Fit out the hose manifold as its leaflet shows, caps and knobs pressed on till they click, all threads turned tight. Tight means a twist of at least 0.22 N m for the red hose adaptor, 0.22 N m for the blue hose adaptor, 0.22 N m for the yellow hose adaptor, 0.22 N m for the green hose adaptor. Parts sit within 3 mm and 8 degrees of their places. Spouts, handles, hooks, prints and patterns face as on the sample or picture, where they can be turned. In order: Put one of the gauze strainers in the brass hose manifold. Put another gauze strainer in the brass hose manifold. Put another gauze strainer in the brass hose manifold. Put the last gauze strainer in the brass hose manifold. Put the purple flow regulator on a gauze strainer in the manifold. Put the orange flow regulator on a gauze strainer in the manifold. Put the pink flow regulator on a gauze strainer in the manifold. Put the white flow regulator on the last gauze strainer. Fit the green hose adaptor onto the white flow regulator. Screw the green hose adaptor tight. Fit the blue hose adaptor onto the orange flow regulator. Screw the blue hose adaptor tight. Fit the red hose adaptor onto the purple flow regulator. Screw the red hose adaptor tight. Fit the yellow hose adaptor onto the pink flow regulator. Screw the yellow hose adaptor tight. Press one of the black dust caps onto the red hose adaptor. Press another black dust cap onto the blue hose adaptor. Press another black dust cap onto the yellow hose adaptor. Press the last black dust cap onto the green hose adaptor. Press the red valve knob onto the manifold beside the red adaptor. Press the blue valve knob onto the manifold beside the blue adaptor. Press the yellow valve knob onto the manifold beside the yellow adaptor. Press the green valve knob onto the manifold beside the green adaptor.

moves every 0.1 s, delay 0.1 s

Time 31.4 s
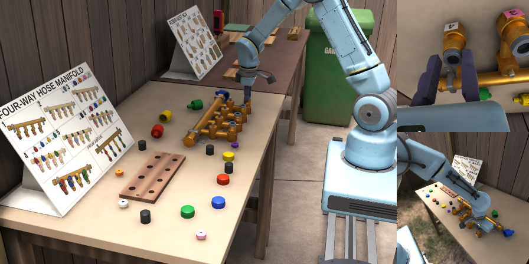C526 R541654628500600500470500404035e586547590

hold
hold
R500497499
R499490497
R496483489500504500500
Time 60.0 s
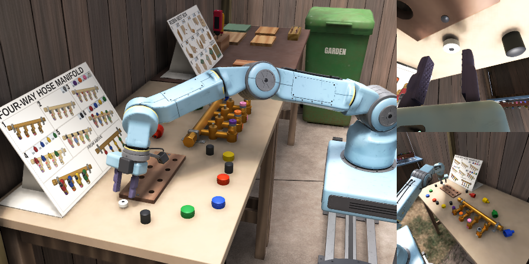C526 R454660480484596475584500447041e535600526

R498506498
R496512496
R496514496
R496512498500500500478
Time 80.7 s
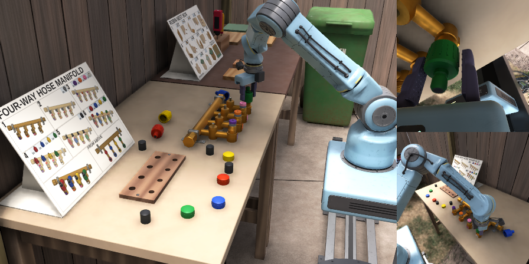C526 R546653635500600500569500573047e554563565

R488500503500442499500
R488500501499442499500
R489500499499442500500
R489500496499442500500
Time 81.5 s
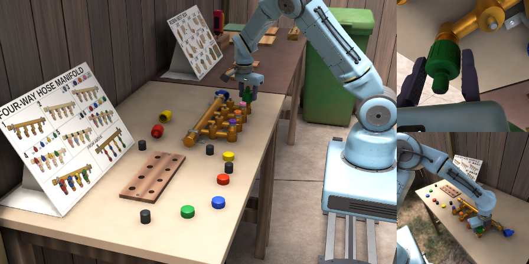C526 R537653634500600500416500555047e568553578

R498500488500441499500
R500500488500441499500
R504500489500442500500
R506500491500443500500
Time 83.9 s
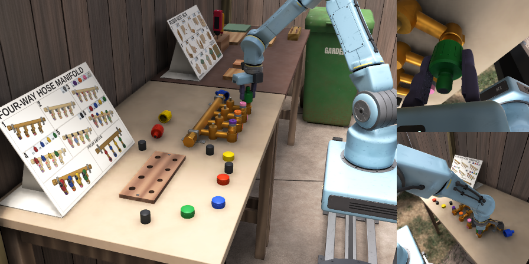C526 R546653633500600500588500547037e601549606

hold
hold
R501500498500511500500
R502500496500524500500
R501500494500536500500
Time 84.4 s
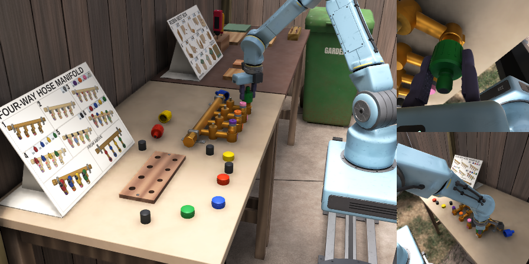C526 R546653633500600500591500541037e601549605

R501500493500546500500
R499500492500552500500
R498500491500555500500
R496500492500556500500
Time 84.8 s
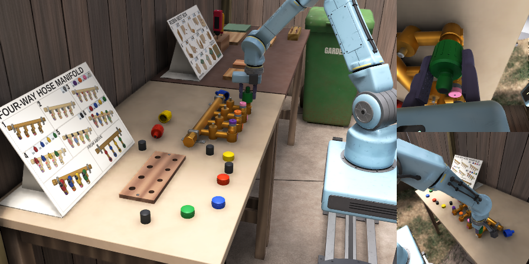C526 R547653631500600500599500488037e597546599

R495500493499555500500
R493500495500557501500
R492500496500558501500
R491500498500558501500
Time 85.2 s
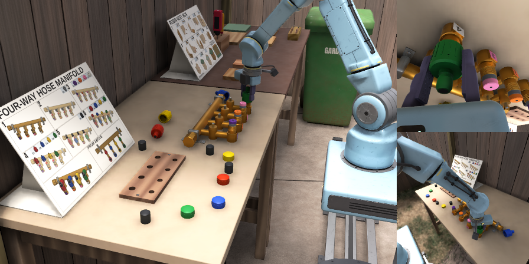C526 R545653627500600500557500418037e590545592

R491500500500559501500
R492500502500558501500
R492500504500559501500
R494500506500559500500
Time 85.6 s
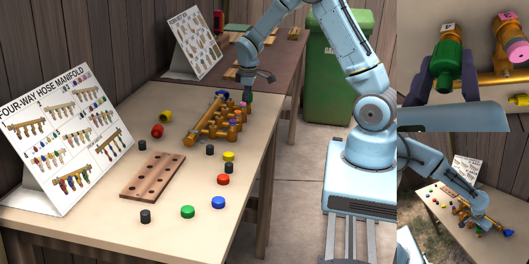C526 R540653627500600500463500407037e583546586

R495500507500558500500
R497500509501558501500
R499500509501559501500
R501500510501559501500
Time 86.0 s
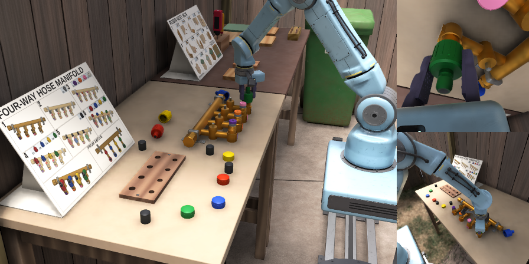C526 R538653630500600500405500470037e575549582

R503500510500558501500
R505500509501558501500
R507500508501559501500
R509500506501558501500
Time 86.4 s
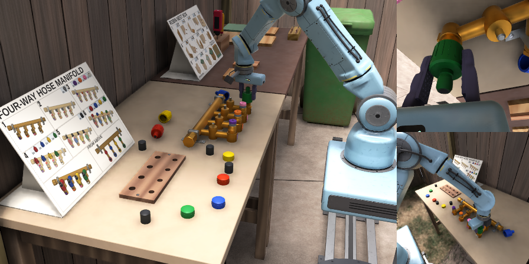C526 R538653634501600499417501556037e568553577

R510500505501558501500
R511500503502558501500
R511499501502558500500
R511499499502559500500
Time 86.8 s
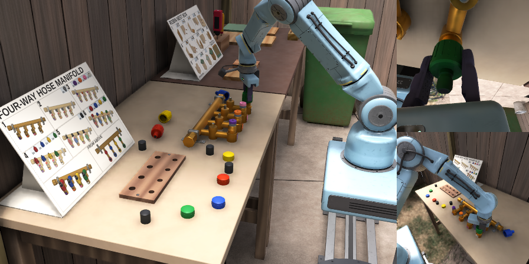C526 R541654635500600499490501599037e561557572

R511499497502559500500
R510499496502555500500
R508499495502549500500
R506499495502540499500
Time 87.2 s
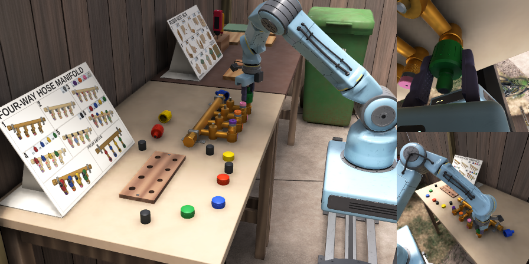C526 R544654635499600499562501578037e553564564

R505499496501529499510
R504499498501516499500
hold
hold
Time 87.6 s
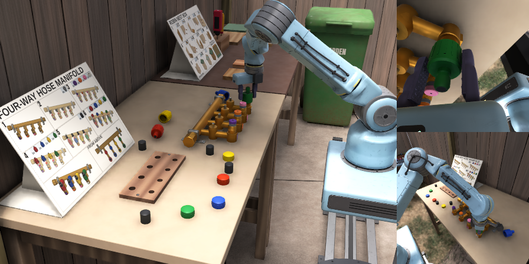C526 R547653633499600500594501535044e549568559

hold
R501500502500491500500
R502500505500480500500
R500500507499467499500
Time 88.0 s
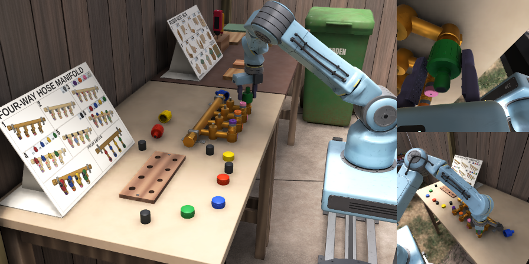C526 R547654633500600500592500538047e549568559

R496500507499456499500
R492500507499449500500
R490500506500444500500
R489500503500442499500
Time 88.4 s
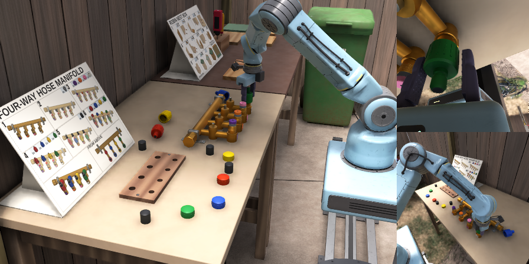C526 R545654636500600500553500585047e555562567

R488500501500441499500
R488500499499442500500
R489500496499442499500
R490500494500441499500
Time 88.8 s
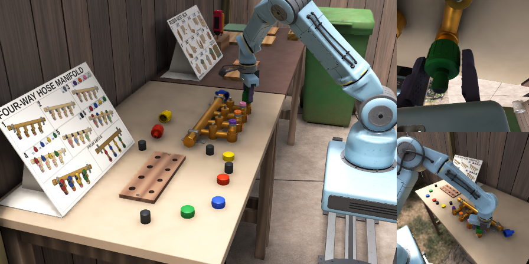C526 R540654637500600500468500595047e563556574

R492500492500442500500
R494500490499442500500
R496500489499443499500
R498500489500442499500
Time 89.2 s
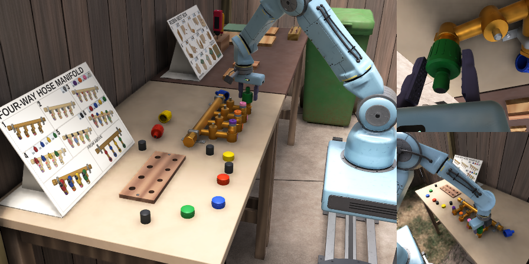C526 R537654633500600500406500535047e570552579

R501500489500442500500
R504500489500442500500
R506500490500443499500
R508500491500442499500
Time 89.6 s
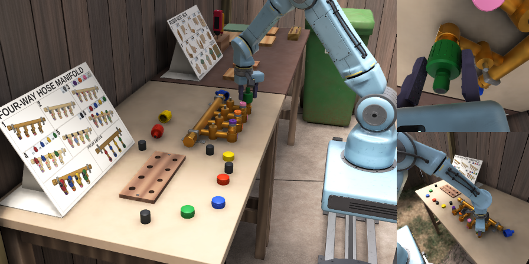C526 R537654628500600500414500450047e577548583

R510500493500442500500
R511500496500441500500
R511500499500441500500
R511500501500443499500
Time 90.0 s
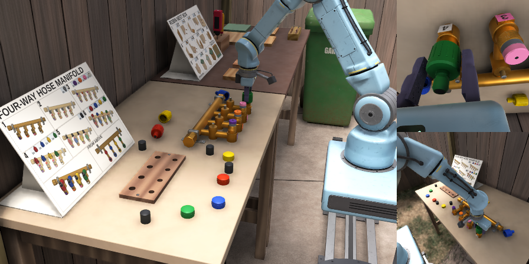C526 R541653626500600500473500404047e585546588

R510500503500444500500
R509500505500444500500
R509500508500444500500
R506500509500445500500
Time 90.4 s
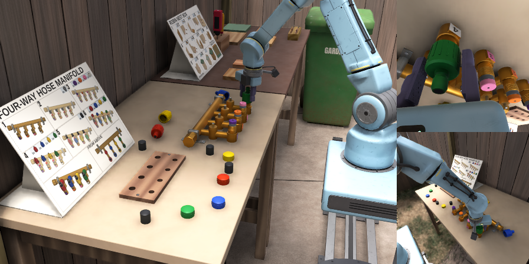C526 R545654626500600500557500418047e593545594

R504500509500446500500
R502500510500447500500e510505515
R501500510500450500500
R498500508500457500500
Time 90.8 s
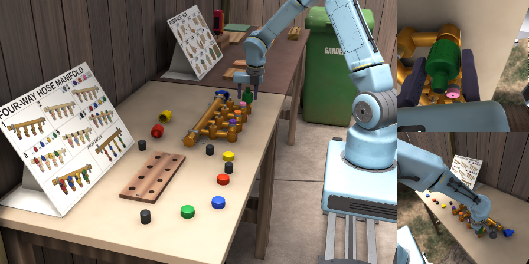C526 R548653631500600500600500496047e599547601

R497500505500468500500
R496501503500480500482
R497500501500492500500
hold
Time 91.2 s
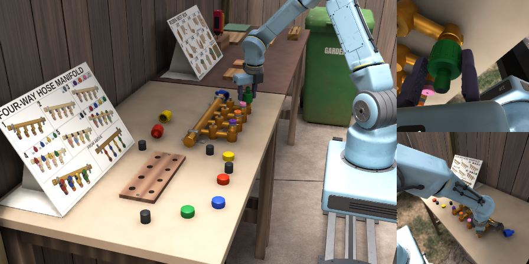C526 R547654633500600500590500543047e601549606

hold
hold
hold
hold
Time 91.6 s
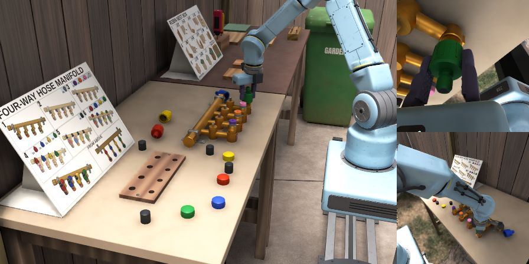C526 R546653633500600500589500546037e601549606

R501500498500511500500
R502500496500523500490
R501500494500535500500
R501500492500545500500
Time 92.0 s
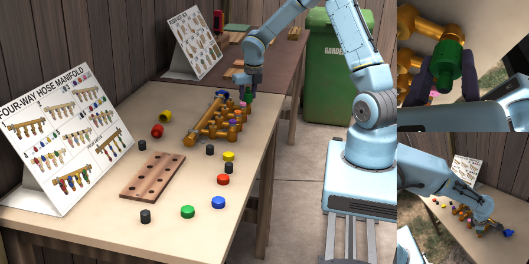C526 R547654633500600500595500531037e600548605

R499500491500552500500
R498500491499554500500
R496500492500555500500
R495500493500556500500
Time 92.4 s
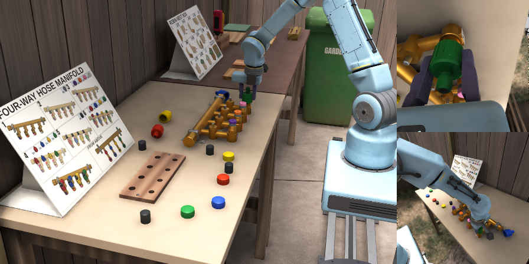C526 R546654629500600500591500458036e595546598

R493500494500557501500
R492500496500557500500
R491500498500558501500
R491500500500559501500
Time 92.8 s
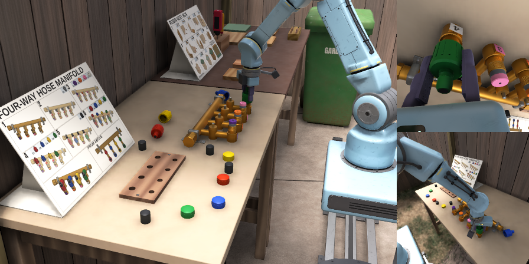C526 R543654627501600500528500404036e588546591

R491500502500558501500
R492500504500559501500
R493500506500559501500
R495500508501559501500
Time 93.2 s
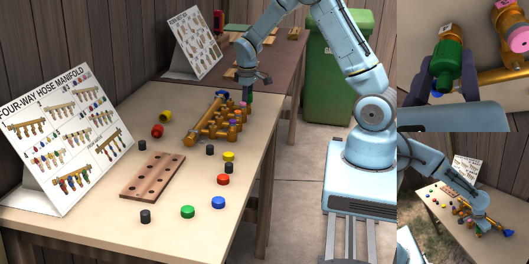C526 R540654627501600500453500412036e581547585

R497500509501558501500
R499500509501558501500
R501500510501559501500
R503500510501558501500
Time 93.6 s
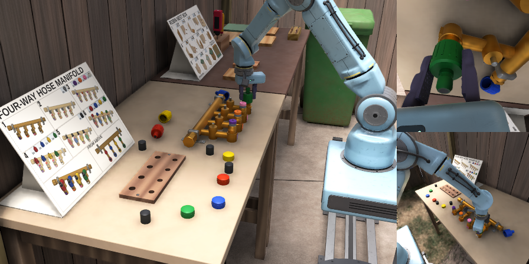C526 R537654631500600500400500492036e573550581

R505500509501558501500
R507500508501558501500
R509500507501558501500
R510500505501558501500
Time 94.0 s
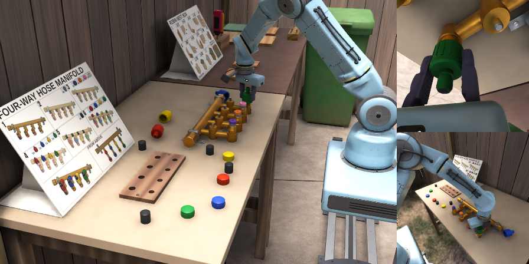C526 R539654634501600499431501572036e566554576

R511500503502559501500
R511500501502559500500
R511500499502559500500
R511499497502558500500
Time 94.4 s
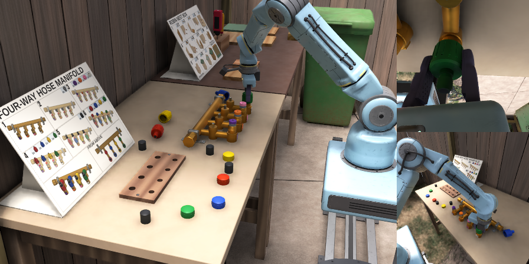C526 R542654635500600498512502599036e559559570

R510499496502554500500
R508499495502550499500
R507499495502540499500
R505499496502529499510
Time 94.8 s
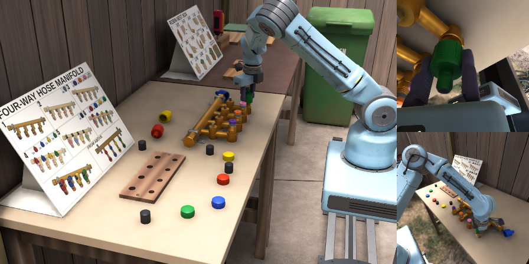C526 R545654634499600499581501558036e551566563

R504499498501516499500
hold
R500501500500501499500
R500501500500499499500
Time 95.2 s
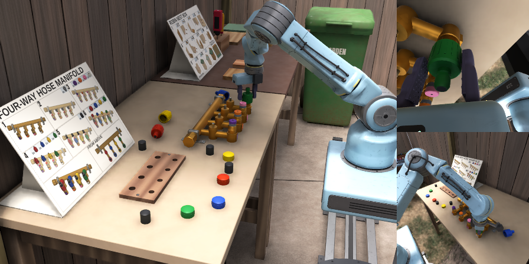C526 R547654633500600500594501534047e549569559

R501501502500491500500
R502500504500481500500
R500500507500468500500
R496500508500456499500
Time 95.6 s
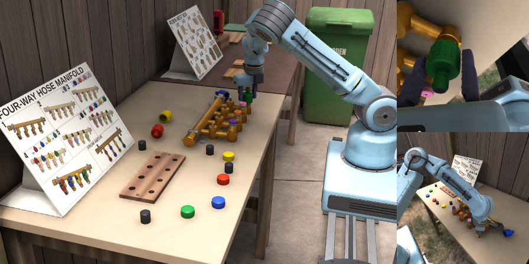C526 R547654633500600500591500542047e550567561

R492500507499447499500
R490500505499444500500
R489500503499443500500
R489500501500442500500
